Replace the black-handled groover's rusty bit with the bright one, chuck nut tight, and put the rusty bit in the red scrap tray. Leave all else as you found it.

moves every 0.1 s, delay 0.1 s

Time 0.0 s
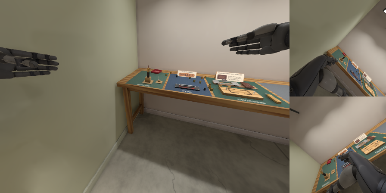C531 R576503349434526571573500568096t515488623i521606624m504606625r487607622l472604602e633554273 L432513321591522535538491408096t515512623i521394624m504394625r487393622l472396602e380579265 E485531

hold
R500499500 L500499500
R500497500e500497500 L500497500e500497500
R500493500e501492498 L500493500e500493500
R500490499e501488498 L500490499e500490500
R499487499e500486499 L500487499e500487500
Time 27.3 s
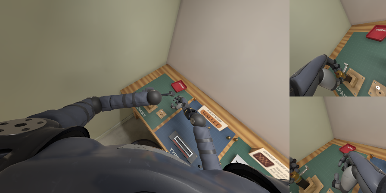C559 R550654329437568537550500587011t517528607i518566608m506543574r490540566l478539560e575628210 L512649335501600501523500403015t516470624i524440625m507439625r490457556l478458551e435612303 E512560

Lt503478492i498512496m499512495
Lt502481493i498510496m499510495
L499499499499500501500
Li497511496
Lt502478492i497513495m500512494
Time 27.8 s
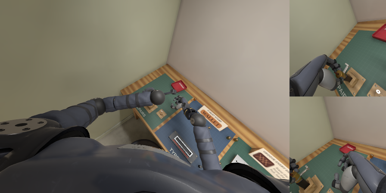C559 R550654329437568537550500587011t517528607i518566608m506543574r490540566l478539560e575628210 L512649335500600500530500405016t516470624i525439625m506439625r490457556l478458551e440613302 E512560

Lt501486496i498508498m500507497
L499499500500501500500t500498500i500501500m500501500
L500499500500505500500t500501500i500499500m500499500
L500500499500513500500t500502500i500497500m500497500
L500500500500523500500t500503500i500496500m500496500e476490508
L499500500500536500500t500506500i500492500m500493500r500501501l500501501
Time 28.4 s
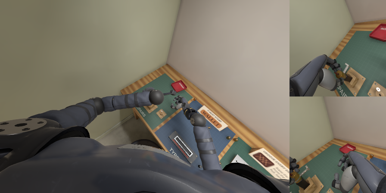C559 R550654329437568537550500587011t517528607i518566608m506543574r490540566l478539560e575628210 L512649335500600500521500402020t516472624i525438625m506437625r490457556l478458551e437612303 E512560

L499500500500546500500t499505500m500493500r500503503
L499500499499550499500t499503500i499495500m500496500r500502506l501502505e456471512
L500499499499550499500l501501504
L500499500500550499500r500500503l501501506
L501500500500548499500r500500502e478463516
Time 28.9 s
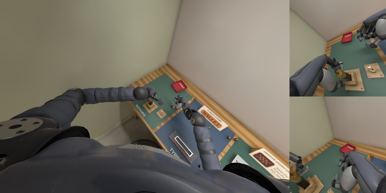C559 R550653329437568537550500587011t517528607i518566608m506543574r490540566l478539560e576628210 L512648335499600500443499418033t516477624i524430626m506430625r490460561l478460555e417599309 E512560

L500500500499544499500r500500502l500501504
L500500501499541500500r500500502l500500502e498462521
L500499501499539500500r500500502
L500499502500537499500r500500502
L500500502500536499500r500500502
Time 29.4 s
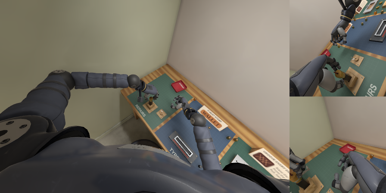C559 R550654329437568537550500587011t517528607i518566608m506543574r490540566l478539560e575628210 L512649334499600500401499487033t515477624i524430626m506430625r490460564l478461559e412580319 E512560

L501500501499537500500
L501499499499540500500
L501499499500544499500
L501500500500548499500
L501500500500550500500
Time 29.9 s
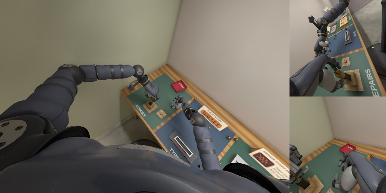C559 R550654329437568537550500587011t517528607i518566608m506543574r490540566l478539560e575628210 L512649335500600500418500557033t515477624i524430626m506430625r490460566l478461559e423579324 E512560

L501499500500550500500e547496510
L500500500500550501500
L500500500501550501500
L500500500501550500500e545488504
L500500500501550501500
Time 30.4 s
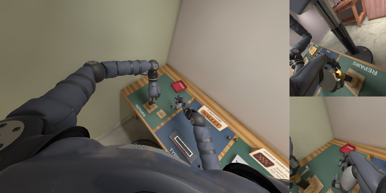C559 R550654329437568537550500587011t517528607i518566608m506543574r490540566l478539560e575628210 L512648335500600500498500600033t515477624i524430626m506430625r490460566l478461559e448578328 E512560

L499500501501544501500e533489500
L500500500500536501500
L499500500500524500500
L499500500500510500500
hold
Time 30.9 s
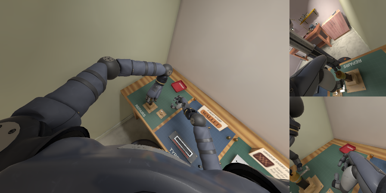C559 R550654329437568537550500587011t517528607i518566608m506543574r490540566l478539560e575628210 L512648335500600499565500576033t515477624i524430626m506430625r490460566l478461559e462573329 E512560

hold
Lt500499500i500501500m500501500
L501500500t500495500i500505500m500505500
hold
Lt500495500i500506500m500505500
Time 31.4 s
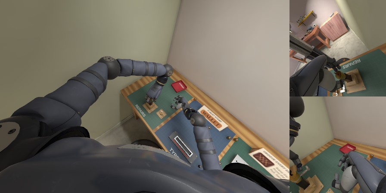C559 R550654329437568537550500587011t517528607i518566608m506543574r490540566l478539560e575628210 L512648335500600500566500575030t515476624i524431626m506431625r490460566l478461559e463573328 E512560

Lt500496500i500506500m500505500
Lt499496500i500506500m500505500
Lt499501500i500506500m500506500
L500500500501499500500t500499500i500502500m500501500
L500500500501497500500t501492498i499503499m500503498r500500499
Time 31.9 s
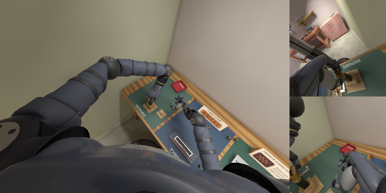C559 R550654329437568537550500587011t517528607i518566608m506543574r490540566l478539560e575628210 L512648335500600500566500575019t515472625i524439626m506438626r490460566l478461559e463573328 E512560

L500501500500489500500t501484496i499504498m500504497r500500497l501500497
L500501500499479500500t502481494i499507497m500507496
L499500500500467500500t501483495r500500497e480504502
L499500500500456500500i499508498m499509497r500500497l501500498
L500500500500452499500l500500498
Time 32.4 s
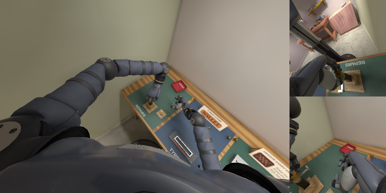C559 R550654329437568537550500587011t517528607i518566608m506543574r490540566l478539560e575628210 L512649335499600500539500592017t515470624i524440625m507437625r490460563l479461557e458575329 E512560

L500500500500451499500t502484496r500500497l500500498e456505499
L500500500500450500500i498508497r500500497l500500498
L500500500500450500500
L500500500500451500500t502484495r500499497l500499498e453501492
L499500500500452500500
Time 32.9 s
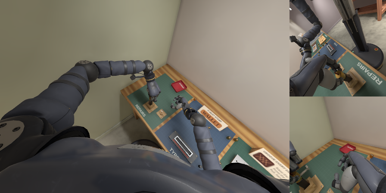C559 R550654329437568537550500587011t517528607i518566608m506543574r490540566l478539560e575628210 L512648335500600500449500586016t515470625i524440625m506438625r490460559l479460554e435578327 E512560

L499500500500454500500
L499500500501457500500r500499499l500499499e470490493
L500501500501460500500
L500501500500463500500e481500492
L500500499500465500500r499499499l500499499e483522483
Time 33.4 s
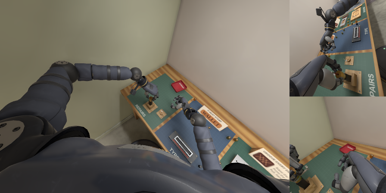C559 R550654329437568537550500587011t517528607i518566608m506543574r490540566l478539560e575628210 L512648335499600500402499519016t515470624i524440625m505438626r490459557l478459552e417575323 E512560

L500500499500463500500e486542473
L499500500500459500500e493550469
L499500501500455500500
L499500501501451501500
L499500500501450501500
